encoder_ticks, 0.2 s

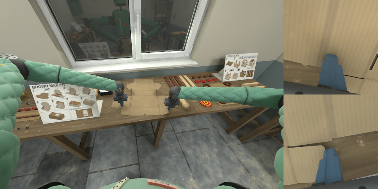R joints 79 55 -103 119 65 -72 65, 656 -236 25, 14 0 -99, 9 -100 1, 0. L joints 96 40 -124 109 83 -61 70, 700 175 15, 0 1 -100, 1 -100 -1, 0. Torso joints 726. Base. Head 0 43. Camera 144 -3 670, 73 0 -69, 0 -100 0
2943,2669,881,3404,2786,1233,2787,0,3136,2503,643,3288,2993,1357,2848,0,726,0,0,2048,2048,2537

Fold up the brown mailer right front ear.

2953,2667,906,3422,2818,1247,2795,0,3128,2501,642,3284,2991,1366,2848,0,726,0,0,2048,2049,2536
